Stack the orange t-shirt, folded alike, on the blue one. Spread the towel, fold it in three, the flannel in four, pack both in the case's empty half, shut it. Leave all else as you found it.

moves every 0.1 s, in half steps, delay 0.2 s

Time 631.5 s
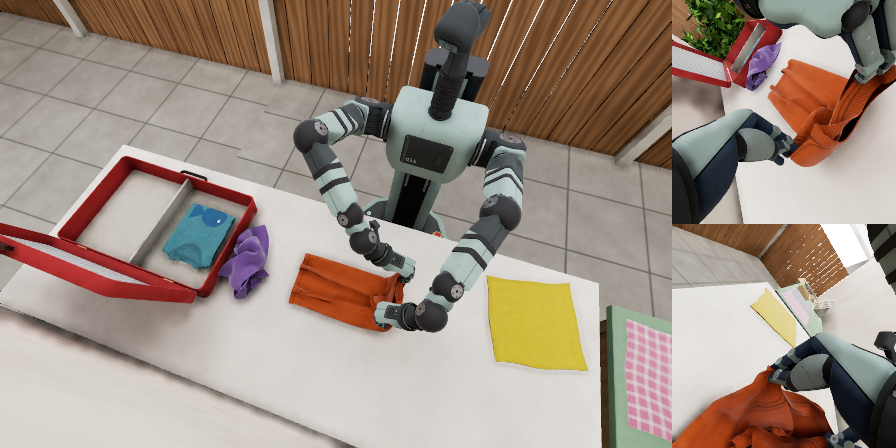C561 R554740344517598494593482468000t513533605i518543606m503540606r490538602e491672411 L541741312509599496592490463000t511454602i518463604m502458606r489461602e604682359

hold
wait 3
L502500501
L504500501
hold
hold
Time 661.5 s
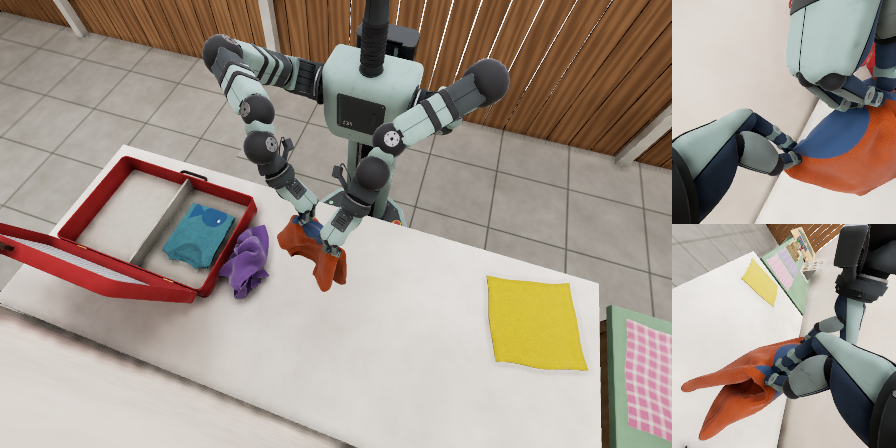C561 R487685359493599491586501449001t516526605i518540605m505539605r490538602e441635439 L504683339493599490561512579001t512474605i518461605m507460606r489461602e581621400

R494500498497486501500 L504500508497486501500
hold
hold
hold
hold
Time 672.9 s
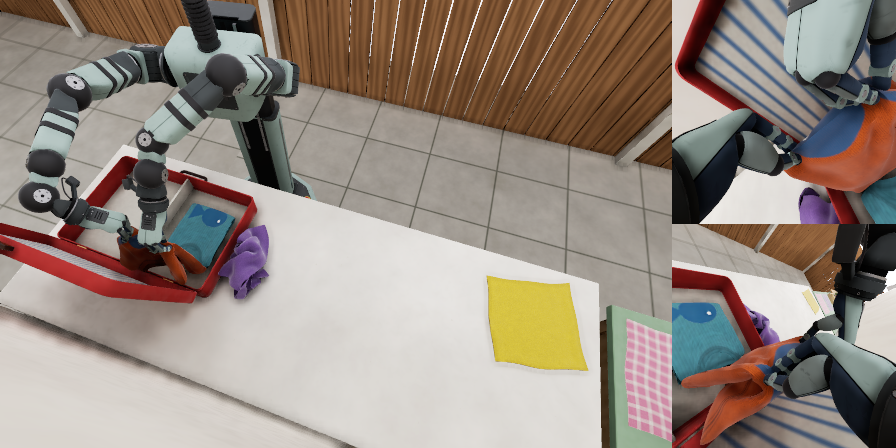C561 R369708359499600496600500495000t517527605i518541605m505538605r490538602e342655432 L394708350499600497517504598001t511474605i518461604m507460606r489461603e445637425

R511520531500506500500 L511520525500504500500
R512518534500506500500 L508518528500504500500
R511518531500504500500 L508520526500506500500
R509522528498504499500 L509524524500506500500
R510522527498504499500 L509522522500504500500
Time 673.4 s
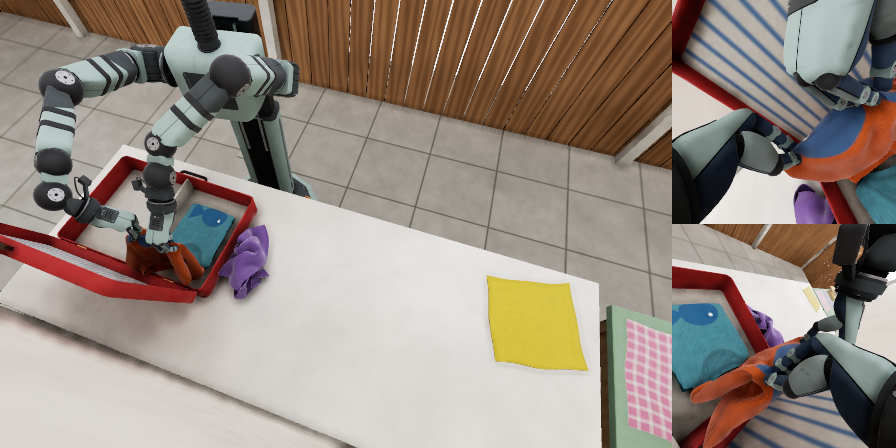C561 R372713365499600497600501491000t517527605i518541605m505538605r490538602e335653436 L396713355500600497521503598001t511474605i518461604m507460606r489461603e448636424

R509520528498504499500 L509522524497504501500
R509520528498504499500e475504511 L508522526497504501500
R509522528497504501500e475506511 L508522526497504501500
R509524528497504501500e478508509 L507520523
R508520526497504501500 L508520522498504499500
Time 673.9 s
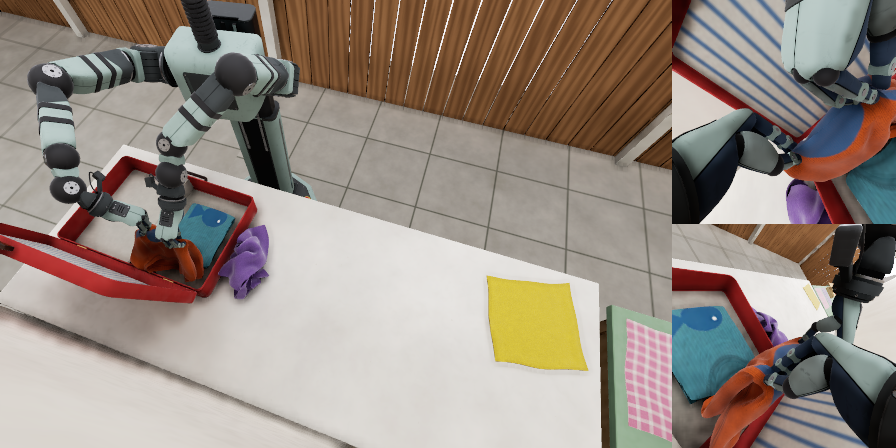C561 R374719372499600495599500487000t517527605i518541605m505538605r490538602e327653440 L398718360499600495525505597001t511474605i518461604m507460606r489461603e452635424

R508518522 L506518519
R507514517498502499500 L506514515497502501500
R506512515 L506512513
hold
hold
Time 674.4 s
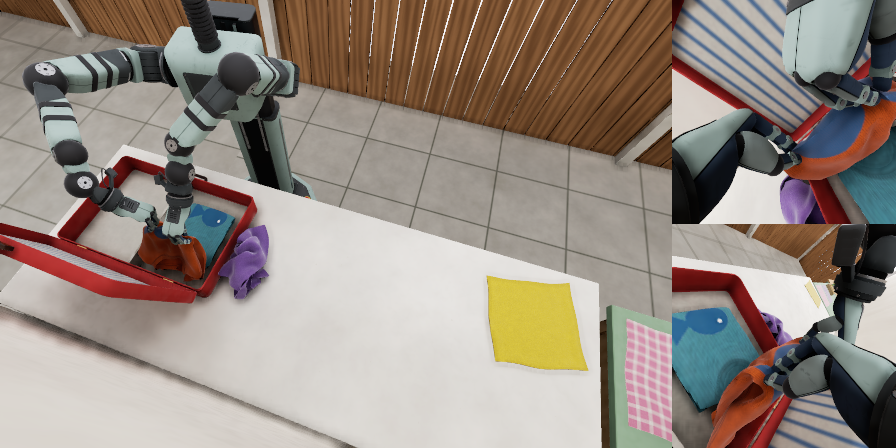C561 R375723377499600493599500485000t517527605i518541605m505538605r490538602e323654442 L399722365498600493527507596001t511474605i518461604m507460606r489461603e453635424

hold
hold
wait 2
R505506510499502502500 L503506509500502500500
R506514519 L505514516
R508520526500504500500 L509520524500504500500
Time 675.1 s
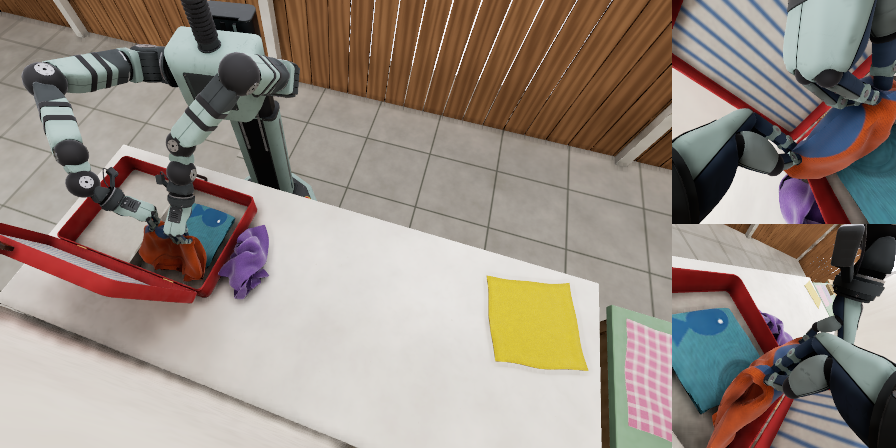C561 R375723377499600493599500485000t517527605i518541605m505538605r490538602e322654442 L399723365498600494527507596001t511474605i518461604m507460606r489461603e453635424

R511522531 L509524528
R512524534500504500500 L509526528500504500500
R510526533 L509526530
R511526531500504500500 L509526530500502500500
R511526531 L509526530500504500500e507506492
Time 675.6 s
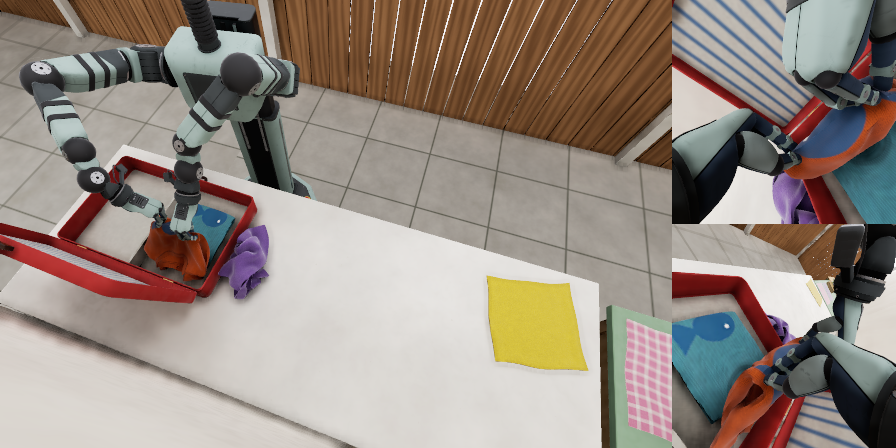C561 R378728384498600493598501482000t517527605i518541605m505538605r490538602e318655445 L401728371498600494530507595001t511474605i518461604m507460606r489461603e454635424

R511526531500502500500 L509526528
R513528532500502500500 L511528529500502500500
R513528532 L511528529500502500500
R510526533502502501500e489516503 L509528528
R509526530503502499500 L509528528502502501500
